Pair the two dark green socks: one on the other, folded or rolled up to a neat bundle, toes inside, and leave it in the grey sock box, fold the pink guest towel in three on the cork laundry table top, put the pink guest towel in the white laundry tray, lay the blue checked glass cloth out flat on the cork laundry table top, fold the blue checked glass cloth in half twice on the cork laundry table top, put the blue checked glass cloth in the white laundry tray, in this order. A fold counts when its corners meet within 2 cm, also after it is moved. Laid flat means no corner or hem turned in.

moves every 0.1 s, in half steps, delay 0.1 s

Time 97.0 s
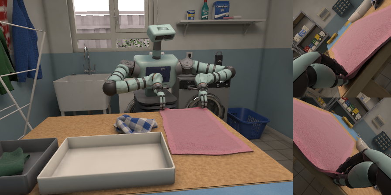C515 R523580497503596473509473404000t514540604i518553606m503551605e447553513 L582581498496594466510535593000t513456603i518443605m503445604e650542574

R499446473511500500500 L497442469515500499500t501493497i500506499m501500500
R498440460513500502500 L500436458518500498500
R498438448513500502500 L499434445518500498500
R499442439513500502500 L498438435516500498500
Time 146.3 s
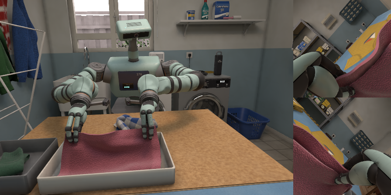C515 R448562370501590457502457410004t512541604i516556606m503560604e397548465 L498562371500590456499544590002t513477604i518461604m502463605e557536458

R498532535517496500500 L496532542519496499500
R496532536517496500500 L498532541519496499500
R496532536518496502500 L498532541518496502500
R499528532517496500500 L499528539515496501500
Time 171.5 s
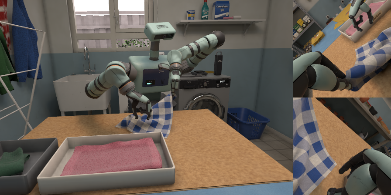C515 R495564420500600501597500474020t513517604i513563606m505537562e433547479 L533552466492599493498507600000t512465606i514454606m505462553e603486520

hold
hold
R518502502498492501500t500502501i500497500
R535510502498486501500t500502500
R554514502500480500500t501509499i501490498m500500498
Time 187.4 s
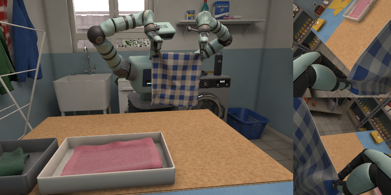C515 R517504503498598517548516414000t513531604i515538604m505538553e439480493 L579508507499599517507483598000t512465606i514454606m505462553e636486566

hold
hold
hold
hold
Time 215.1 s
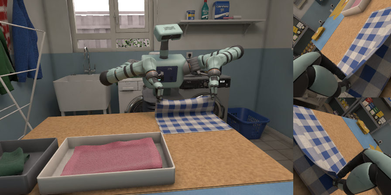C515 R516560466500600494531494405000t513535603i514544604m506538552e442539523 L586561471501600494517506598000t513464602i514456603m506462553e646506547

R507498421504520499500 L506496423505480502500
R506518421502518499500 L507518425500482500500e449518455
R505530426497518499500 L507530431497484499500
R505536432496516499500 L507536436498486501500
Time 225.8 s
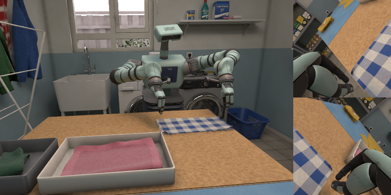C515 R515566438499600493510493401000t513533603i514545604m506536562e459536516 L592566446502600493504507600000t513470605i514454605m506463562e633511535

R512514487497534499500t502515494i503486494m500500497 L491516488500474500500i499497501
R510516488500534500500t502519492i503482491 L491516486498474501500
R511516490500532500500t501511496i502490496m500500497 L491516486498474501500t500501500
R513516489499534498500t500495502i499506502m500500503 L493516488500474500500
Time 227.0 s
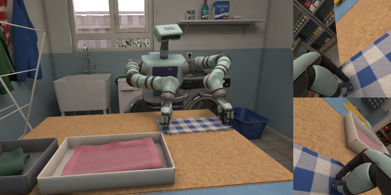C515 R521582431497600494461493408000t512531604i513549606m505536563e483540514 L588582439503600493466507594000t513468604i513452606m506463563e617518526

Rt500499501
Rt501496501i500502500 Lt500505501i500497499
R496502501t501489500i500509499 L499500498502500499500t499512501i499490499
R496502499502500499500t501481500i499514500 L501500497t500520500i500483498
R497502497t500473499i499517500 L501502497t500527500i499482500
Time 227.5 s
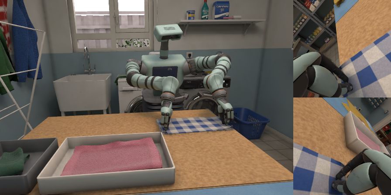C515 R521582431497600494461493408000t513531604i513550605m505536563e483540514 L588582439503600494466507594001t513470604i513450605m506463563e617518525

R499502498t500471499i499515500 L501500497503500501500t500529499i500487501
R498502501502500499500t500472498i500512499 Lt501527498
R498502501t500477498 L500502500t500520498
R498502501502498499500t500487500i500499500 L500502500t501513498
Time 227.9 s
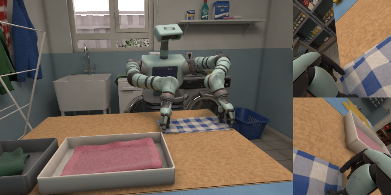C515 R520582430498600495461495408030t513510603i512569605m506536563e485539514 L589582438502600496465505594034t513494603i513432605m506463563e616519525

R498500501502498499500t500510502i501487500m500500498 L500500500503500501500t501506500
R498500501t501526500i502475497m500500497 L502500499t500502501i500504500
R498500501500500500500t500502501i500502500m499500500 L501498497t500481502i501516497m500500498
R495502498t500507501i500496500m500500501 L501500497t501466499i503527493m500500497
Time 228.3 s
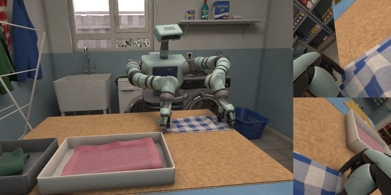C515 R520582429499600497461497408029t513506604i513559605m506537561e486539514 L589582437502600497465503594044t514504603i513432606m506463563e615520525

R494502496500500500500t501513498i501488497m500500499 L502500495502500499500t502460495i504529490
R497504497502500499500m500500497 L502502495t502470494i502517494m500500497
R497504497t500511498i501491498 L501502496t500488497i499505500
R496502499500500500500i500499501m500500497 L501498497501500502500t499498500i498498504m500500497
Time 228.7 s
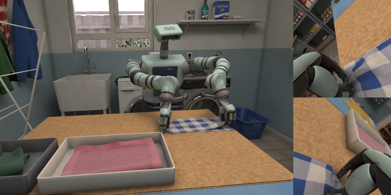C515 R520582428499600498461498408013t513516604i514547602m505536560e489538514 L589582436502600498465502594000t514472602i517460598m506463560e614521524

R494500500500500500500t500502500i499503502m500500497 L501498497503500501500t499501501i498496504
R493500498502500499500t500501501 L501498497m500500497
R495500498t500500501m500501498 L501498497t500502501
R496500499i500502501m500501500 L503500497503500501500i500499502m500500498
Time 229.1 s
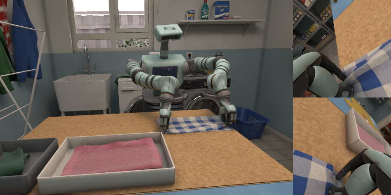C515 R519582427500600500461500408010t513518604i514546603m505537557e491537515 L590582435501600499465501594001t513473603i514456603m506463556e613522524

R496502499500500500500m500500501 L501500497t500501501i500498502m499500500
Ri500502502m500499503 Lm500500502
R497500503t500503500
R497494503i499502501m500500502 L501492502m500500503
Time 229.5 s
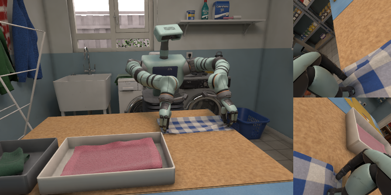C515 R519582426500600500461500408014t513516605i514547604m505537557e494536515 L590582434500600501465499594005t513476604i514454605m505463556e611523524

R497484503t500504500i499501501m500500502 L501484502
R498468505 L499468503t499500500m500501503
R497454510t500504500i499508500m500500502 L498454505
R496452512t500497500i500514500m500500502 L498450507
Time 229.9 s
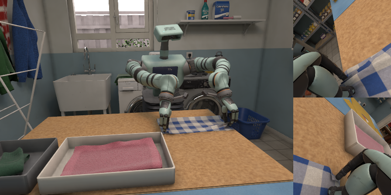C515 R519579425500600500461500408010t513519605i513548605m505536560e493534515 L590579434500600501465499594004t513476604i514454605m505463559e612521524

R497458510t500491500i500519500m500500502 L499458504t500499500i499492500m500500503
R498476507t500489500i500515500 L499476503t500505500i498487500
Lt500511500i499483500
Lt500514500i499483500
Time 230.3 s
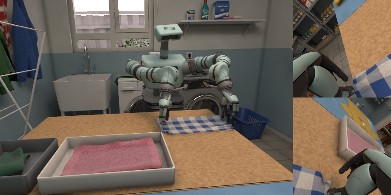C515 R519571426500600500461500408025t513514605i513565605m505536562e493531515 L590571434500600501465499594007t513476604i513448605m506464562e612517524

Rt500499500
Li500494500
hold
hold
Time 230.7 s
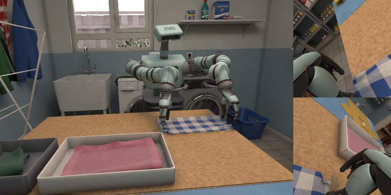C515 R519571426500600500461500408030t513510605i513569605m505536562e493531515 L590571434500600501465499594029t513489604i513432605m506464563e612517524

R499498509494500502500
R502500510487502505500
R503502509483502506500 L499496504
R507502508479502508500
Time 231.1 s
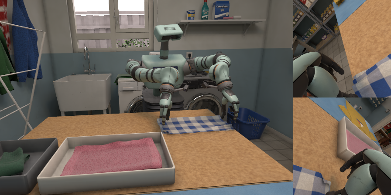C515 R519571426498600495460495408030t513510605i513569605m505536562e489533514 L590571434500600501465499594030t513490604i513431605m506464563e612517524

R507502508478504510500e489510500
R507502508480504509500
R506502506480502509500
R506504504480502509500
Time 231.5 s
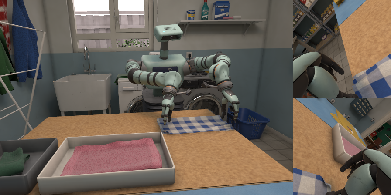C515 R521572426491597480459478412030t513510605i513569605m505536562e485535514 L590571434500600501465499594030t513490604i513431605m506464563e613517524

R501514502487502505500
R497524499494502502500
R493522492496500501500
R487514488
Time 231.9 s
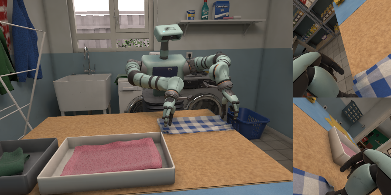C515 R521576425486594470459467415030t513510605i513569605m505536562e485539514 L590571434500600501465499594030t513490604i513431605m506464563e613517524

R483506487500500500500
R481500488
R482498485
R482496485
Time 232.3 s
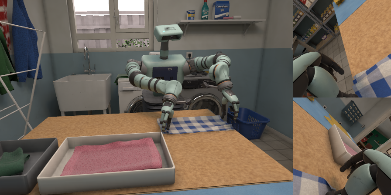C515 R518578421485594470459466415030t513510605i513569605m505536562e487539514 L590571434500600501465499594030t513490604i513431605m506464563e613517524

R483496489
R485498493
R486500497
R489502498
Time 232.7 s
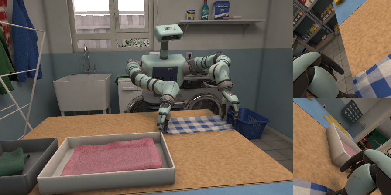C515 R515579417486594470459466415030t513510605i513569605m505536562e490539514 L590571434500600501465499594030t513490604i513431605m506464563e613517524

hold
hold
hold
R498498505t500506500i500494500
R498494505502500499500t500511500i500489500
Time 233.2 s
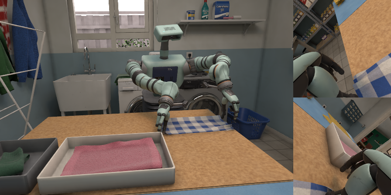C515 R514579416486594470459466415030t513510605i513569605m505536562e491539515 L590571434500600501465499594030t513490604i513431605m506464563e613517524

R498492505504500499500t500508499i500493499
R498490507t500501500i500499500
R496490506502500499500t500503500i500497500
R495494504t500507499i500493499
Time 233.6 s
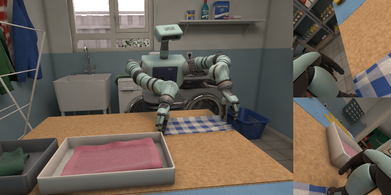C515 R514578416486595471459468414018t513518604i513561605m505536562e492538515 L590571434500600501465499594030t513490604i513431605m506464563e613517524

R495498504t501519495i502481495m500500498
R495500504t500501500i500499500m500501500
R495502504t500507499i500494499m500500499
R496504506t499492502i499509502m500500501e529502511
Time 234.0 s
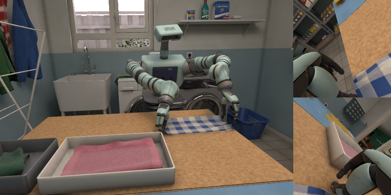C515 R513579415486595472459469414001t514529602i514549603m505536561e496537516 L590571434500600501465499594030t513490604i513431605m506464563e613517524

R495504508e522504509
R495500510e517504507
Ri500503501e510504505
hold
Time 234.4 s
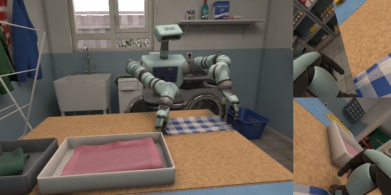C515 R513580414486595472459469414012t513522604i513557605m505536562e501537517 L590571434500600501465499594030t513490604i513431605m506464563e613517524

R495498510
hold
hold
hold
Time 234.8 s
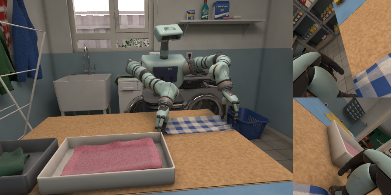C515 R513580414486595472459469414014t512521604i513558605m505536562e502538517 L590571434500600501465499594030t513490604i513431605m506464563e613517524

hold
R496484512503500497500
R496474512505500496500
R500472517505500496500e476488492
R508474521e460494489
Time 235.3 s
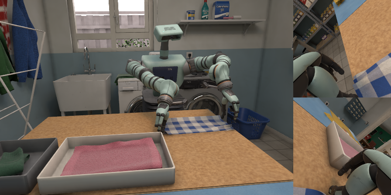C515 R513577415488596474458472414014t512521604i513558605m505536562e501536517 L590571434500600501465499594030t513490604i513431605m506464563e613517524

R513484529506500498500e465498491
R520494537509500497500e476502494
R522498537507500495500e482506498
R520506533e489510500
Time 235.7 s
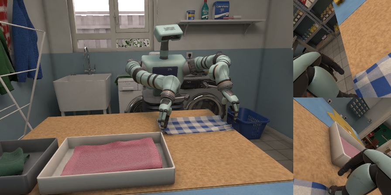C515 R518575420490597479458477412014t512521604i513558605m505536562e492535514 L590571434500600501465499594030t513490604i513431605m506464563e613517524

R511514524
R502518512
R496512501
R490504497
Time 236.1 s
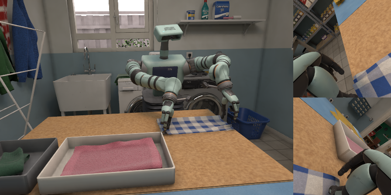C515 R520579423491597480458478412014t512521604i513558605m505536562e489537514 L590571434500600501465499594030t513490604i513431605m506464563e613517524

R487498494
R484498491
R483498489
R486496490
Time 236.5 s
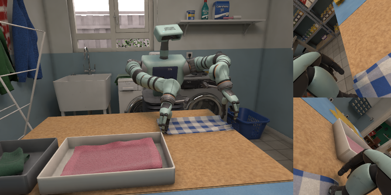C515 R517580420491598480458478412014t512521604i513558605m505536562e492537515 L590571434500600501465499594030t513490604i513431605m506464563e613517524

R487496494
R489500500e548498515
R491500505e534502511
R493500509e512504504
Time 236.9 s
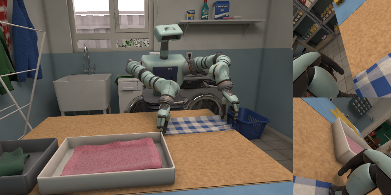C515 R515580417491598480458478412014t512521604i513558605m505536562e500536517 L590571434500600501465499594030t513490604i513431605m506464563e613517524

R493504511
R493502509
R493502509
R493502509501500502500
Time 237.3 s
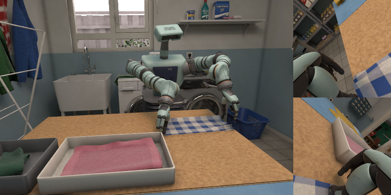C515 R515581417491597479458478412013t513521604i513558605m505536562e502536517 L590571434500600501465499594030t513490604i513431605m506464563e612517524

Rt499499501e493506498
hold
hold
hold
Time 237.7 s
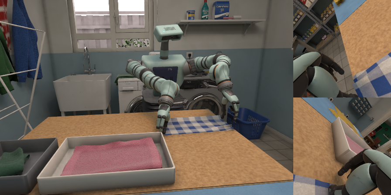C515 R515581417491598480458478412013t514522605i513558605m505536562e502536517 L590571434500600501465499594030t513490604i513431605m506464563e613518524

Rt498499500
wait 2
R495502508t497498500
R495502510
R496504512
R493502515
R492502518t497496501
